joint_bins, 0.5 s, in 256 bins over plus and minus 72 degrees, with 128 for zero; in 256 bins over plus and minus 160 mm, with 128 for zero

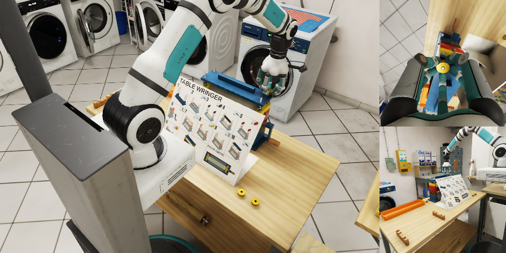R joints 6 40 84 0 56 -149, 673 -69 263, 0 0 -100, -79 61 0, 26, tips 0 -21 147, 22 -8 147, 13 17 147, -12 16 147, -20 -6 147. Torso joints 817. Base. Camera -221 -429 879, 56 50 -67, 66 -75 -1

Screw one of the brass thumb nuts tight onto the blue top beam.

128 128 128 128 128 229 11 128 147 118 103 136 113 117 112 114 140 112 113 148 134 113 128 128 128 128
